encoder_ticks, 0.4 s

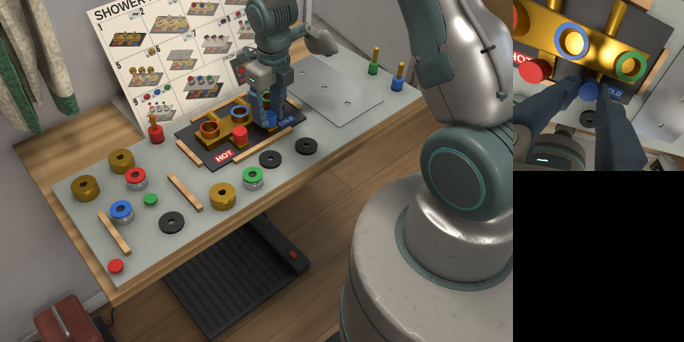R joints 3 38 115 -1 28 171, 520 -30 65, 0 -1 -100, 12 -99 1, 30. Torso joints 185. Camera -152 469 773, 57 -38 -73, -58 -81 -4
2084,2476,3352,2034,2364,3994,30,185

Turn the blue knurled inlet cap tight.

2086,2482,3338,2041,2371,3745,45,185
